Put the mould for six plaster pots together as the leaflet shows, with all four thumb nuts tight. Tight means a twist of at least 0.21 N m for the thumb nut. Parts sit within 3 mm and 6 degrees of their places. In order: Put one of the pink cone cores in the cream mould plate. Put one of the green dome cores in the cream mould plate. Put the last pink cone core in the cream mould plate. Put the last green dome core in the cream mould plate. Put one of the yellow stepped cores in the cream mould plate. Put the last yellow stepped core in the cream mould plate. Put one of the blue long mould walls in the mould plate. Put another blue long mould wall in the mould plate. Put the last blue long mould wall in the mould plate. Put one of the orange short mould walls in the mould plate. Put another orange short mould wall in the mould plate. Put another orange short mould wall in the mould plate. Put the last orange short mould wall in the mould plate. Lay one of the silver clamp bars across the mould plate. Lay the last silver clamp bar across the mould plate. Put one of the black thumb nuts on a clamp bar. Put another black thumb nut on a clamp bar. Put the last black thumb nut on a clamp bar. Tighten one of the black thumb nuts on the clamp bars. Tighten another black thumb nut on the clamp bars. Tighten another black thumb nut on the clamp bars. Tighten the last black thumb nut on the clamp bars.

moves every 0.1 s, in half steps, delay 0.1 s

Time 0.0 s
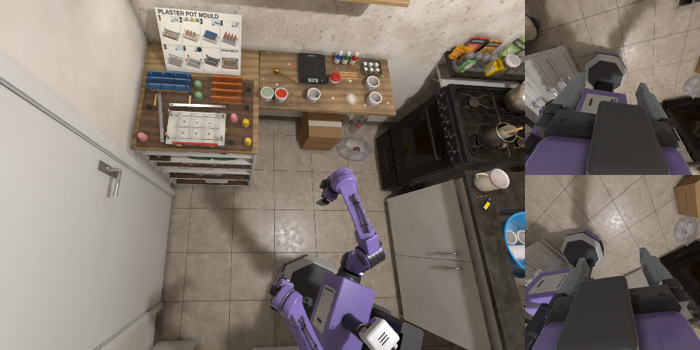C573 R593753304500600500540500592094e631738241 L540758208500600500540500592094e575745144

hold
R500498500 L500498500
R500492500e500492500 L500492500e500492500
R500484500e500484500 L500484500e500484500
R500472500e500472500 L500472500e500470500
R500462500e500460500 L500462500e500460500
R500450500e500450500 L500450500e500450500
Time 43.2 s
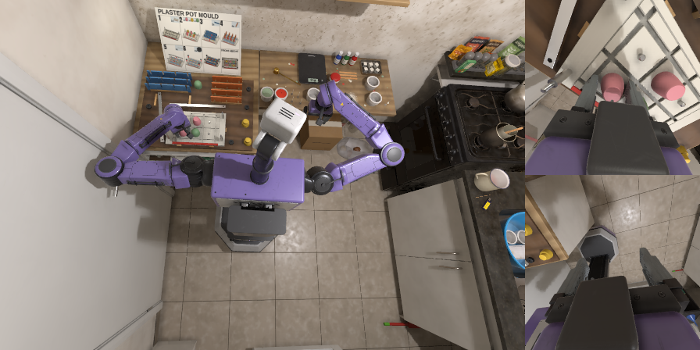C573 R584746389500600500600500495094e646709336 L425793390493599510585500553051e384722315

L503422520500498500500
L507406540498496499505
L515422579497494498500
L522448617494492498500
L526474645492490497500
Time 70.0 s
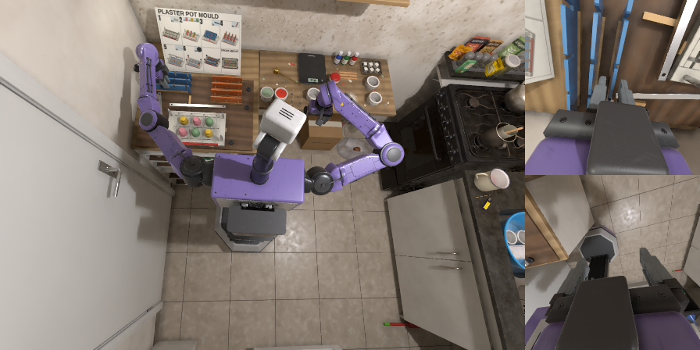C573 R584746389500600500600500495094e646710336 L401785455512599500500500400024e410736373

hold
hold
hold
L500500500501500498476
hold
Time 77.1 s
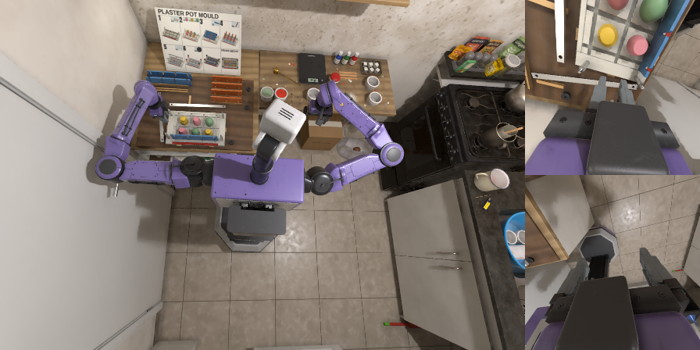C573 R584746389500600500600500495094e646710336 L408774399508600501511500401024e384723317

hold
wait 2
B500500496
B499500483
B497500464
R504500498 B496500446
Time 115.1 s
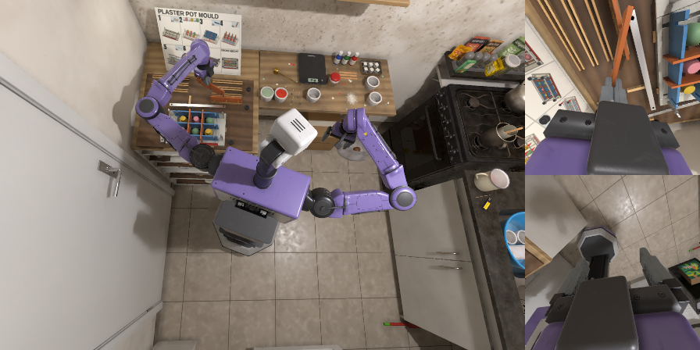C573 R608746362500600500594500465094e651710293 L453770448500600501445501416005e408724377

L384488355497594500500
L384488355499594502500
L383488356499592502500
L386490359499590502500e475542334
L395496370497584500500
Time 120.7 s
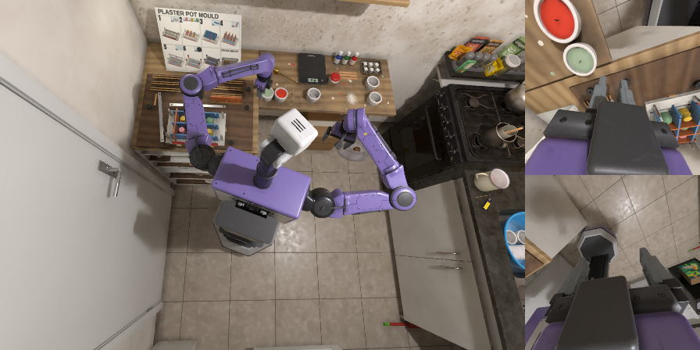C573 R608746362500600500594500465094e651710293 L528771439499600499452498412024e450715402

hold
hold
hold
hold
hold
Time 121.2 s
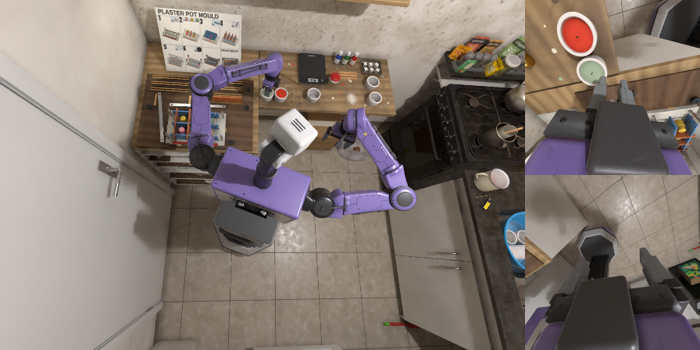C573 R608746362500600500594500465094e651710293 L535772441500600500459500409024e460715404

hold
hold
B500500504
B501500515
B502500532
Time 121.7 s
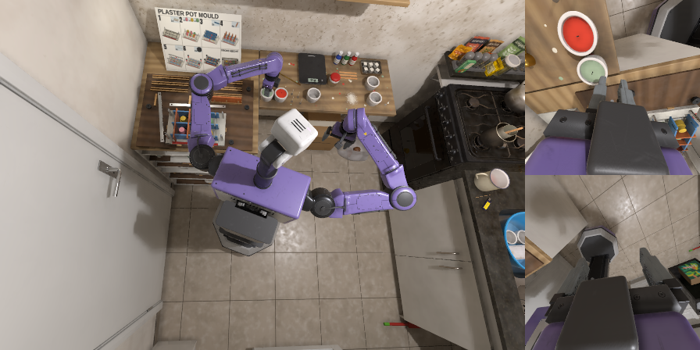C573 R607746363500600500594500466094e651710293 L534772442500600500459500409024e460715404

R498500503 L496500502 B504500549
B505500562
L493500502 B506500571
R496500502 B505500575
B505500574
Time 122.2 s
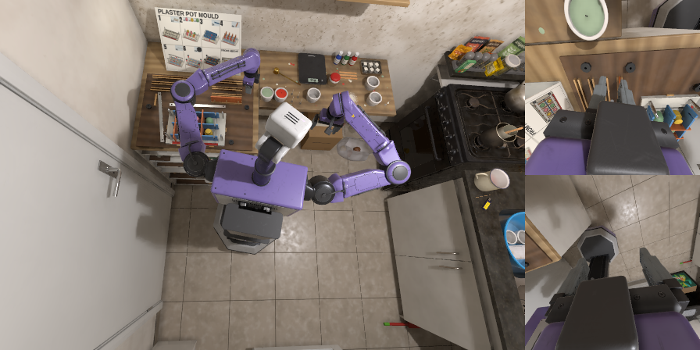C573 R593746381500600500599500485094e650710318 L506772445500600500477500403024e442715394

B505500569
B505500559
B504500546
R503500500 B503500530
L504500498
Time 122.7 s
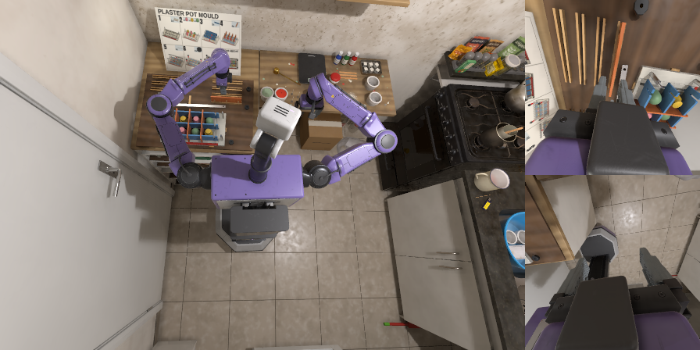C573 R574746397500600500600500505094e642710349 L475772441500600500498500400024e422715377

R505498496 L506500499
hold
hold
R500500500
hold
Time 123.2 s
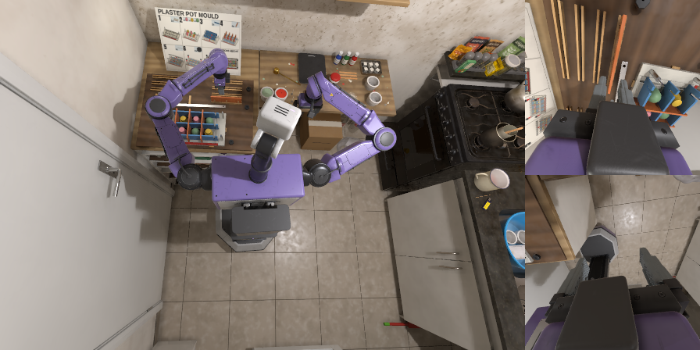C573 R573746398500600500600500506094e641710352 L474772441500600500499500400024e421715376

hold
hold
L501516498
L500536497
L500564497
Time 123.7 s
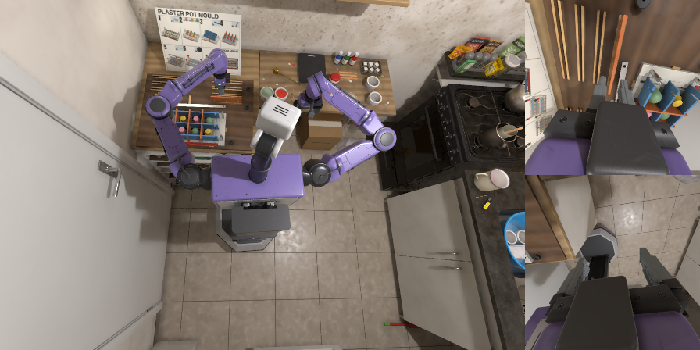C573 R573746398500600500600500506094e641710352 L474773441500600500499500400024e421715376

L500578497
L498576499e496538502
L500562497
L500538500
L500520500
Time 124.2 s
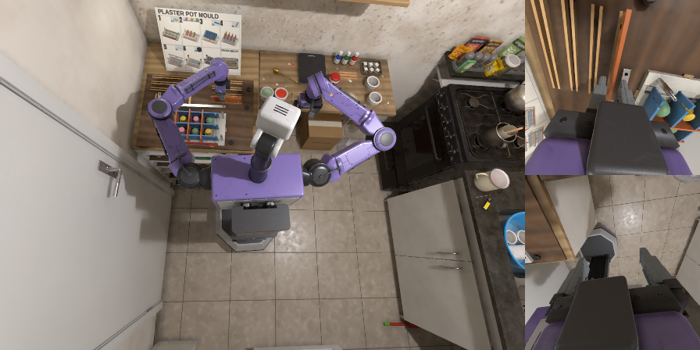C573 R573746398500600500600500506094e641710352 L474785440500600500499500400024e421721376

hold
hold
hold
L501500498500500500476
hold
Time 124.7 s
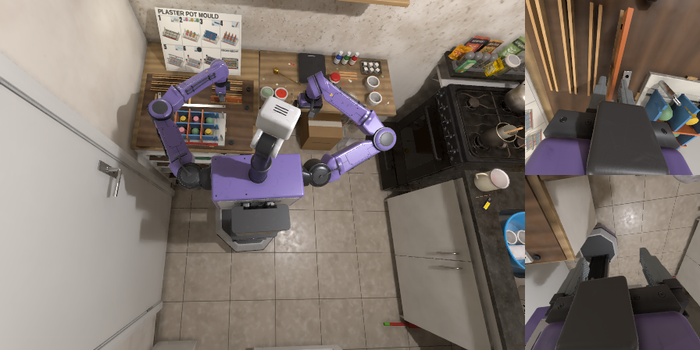C573 R573746398500600500600500506094e641710352 L474787441500600500499500400019e421722376

hold
L500500500
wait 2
L498472499
L498440496500504500500
L496398482500522500500e484456485
L492376464500544500500e472452477
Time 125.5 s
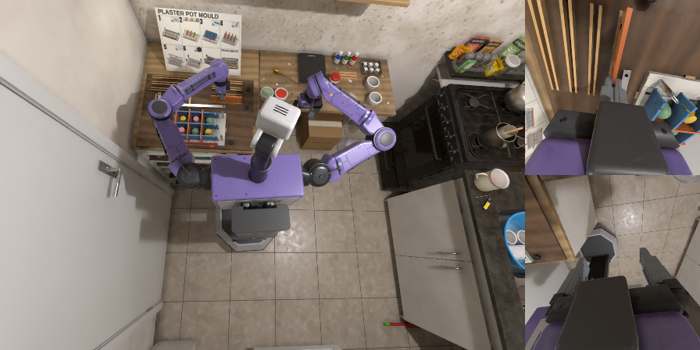C573 R573746398500600500600500506094e641710352 L474784440500600500499500400005e420720376

L487388440500570500500e458462469
L483416422500590500500e446482462
L481448413499604502500e441498458
L481468408499610502500e443512459
L480478407499612502500
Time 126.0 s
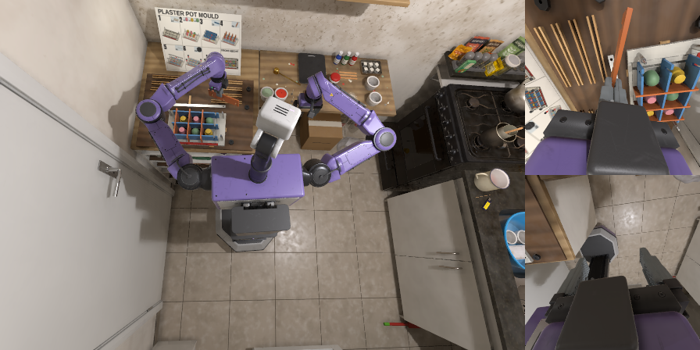C573 R573746398500600500600500506094e641710352 L472766430500600501459501409005e413715370

L481482406497614500500
L480486404497614500500
L481490406497614500500e449520451
L481506413500606500500e455534456
L483524422500594500500
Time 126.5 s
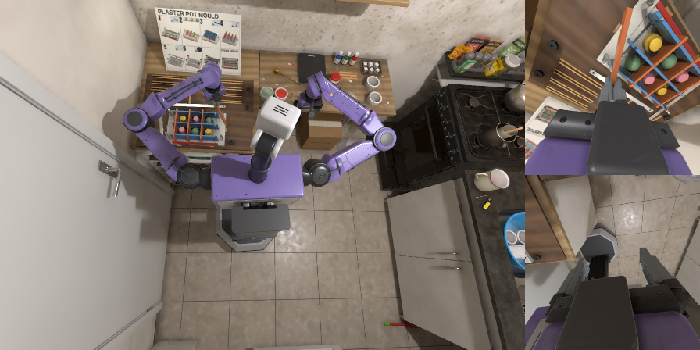C573 R573746398500600500600500506094e641710352 L469763413500600501409500459005e403717362

L488540446499566502500
L493548467499540502500
L496538485
hold
hold
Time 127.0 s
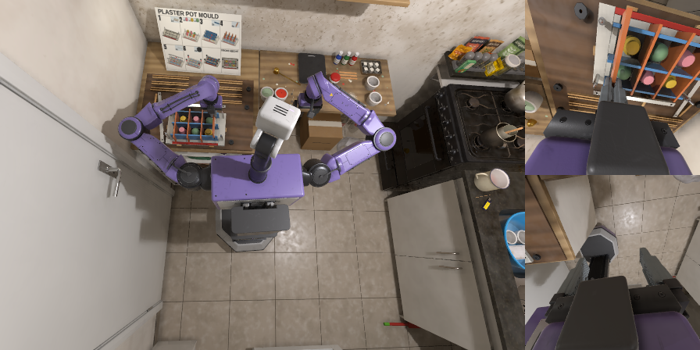C573 R573746398500600500600500506094e641710352 L467769403500600500400500500005e397723357

hold
hold
L500500500
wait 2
L499504502
L499512502
L499526502
